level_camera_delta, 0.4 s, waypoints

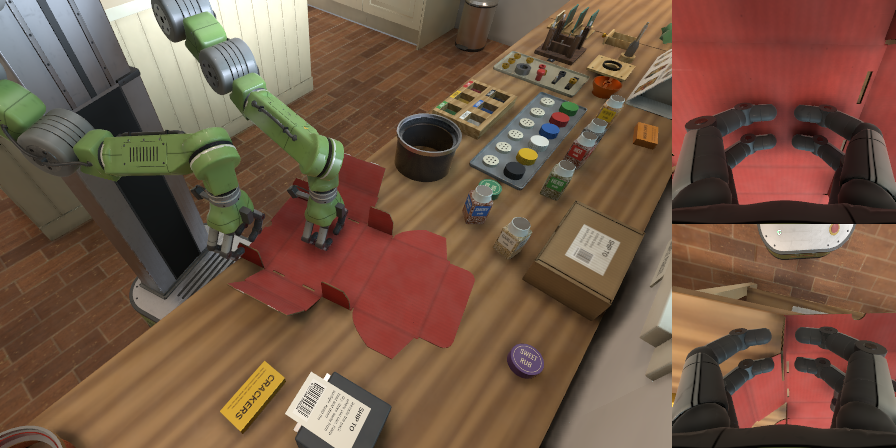R -211 666 494, 0 100 -1, 48 1 88, 23, tips 18 -19 129, 18 19 129, -18 19 129, -18 -19 129. L -26 730 563, 2 100 -1, 48 0 88, 16, tips 18 17 127, 18 -15 127, -18 -16 128, -18 17 128. Base. Camera 727, 0 77 64, 100 0 0

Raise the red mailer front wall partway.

R500514499500500500491t500505498i500490497m500491497r500510497 L496523503501500501504t500500502i500498502m500499502r500500502 B500500500
